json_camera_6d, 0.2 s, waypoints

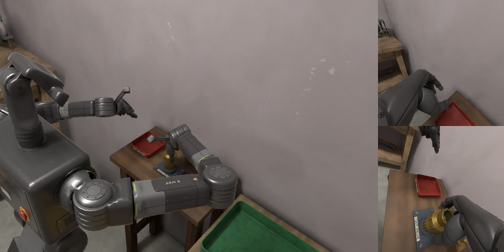R -77 121 1334, -8 77 63, -16 -63 76, 63, tips 15 8 124, 24 86 126, 6 86 125, -10 40 68, -22 40 59. L -244 -58 1403, 54 43 72, 43 60 -68, 16, tips 15 -25 124, 15 -68 125, 6 -44 75, -9 -40 66, -21 -39 60. Base. Camera 1040, 8 -77 -63
{"right": {"position": [-0.077, 0.121, 1.334], "rotation": [-0.985, 0.038, -0.170, -0.155, -0.632, 0.759], "gripper": 0.063, "thumb": [0.015, 0.008, 0.124], "index": [0.024, 0.086, 0.126], "middle": [0.006, 0.086, 0.125], "ring": [-0.010, 0.040, 0.068], "little": [-0.022, 0.040, 0.059]}, "left": {"position": [-0.244, -0.058, 1.403], "rotation": [0.729, -0.671, -0.136, 0.427, 0.601, -0.676], "gripper": 0.016, "thumb": [0.015, -0.025, 0.124], "index": [0.015, -0.068, 0.125], "middle": [0.006, -0.044, 0.075], "ring": [-0.009, -0.040, 0.066], "little": [-0.021, -0.039, 0.060]}, "base": [0.000, 0.000, 0.000]}

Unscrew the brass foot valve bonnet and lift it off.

{"right": {"position": [-0.077, 0.121, 1.334], "rotation": [-0.836, -0.396, 0.381, 0.544, -0.496, 0.677], "gripper": 0.063, "thumb": [0.015, 0.008, 0.124], "index": [0.024, 0.086, 0.125], "middle": [0.006, 0.086, 0.125], "ring": [-0.010, 0.040, 0.066], "little": [-0.022, 0.040, 0.060]}, "left": {"position": [-0.245, -0.058, 1.403], "rotation": [0.729, -0.671, -0.136, 0.427, 0.601, -0.676], "gripper": 0.016, "thumb": [0.015, -0.025, 0.124], "index": [0.016, -0.069, 0.125], "middle": [0.006, -0.044, 0.075], "ring": [-0.010, -0.040, 0.066], "little": [-0.021, -0.039, 0.060]}, "base": [0.000, -0.001, -0.001]}
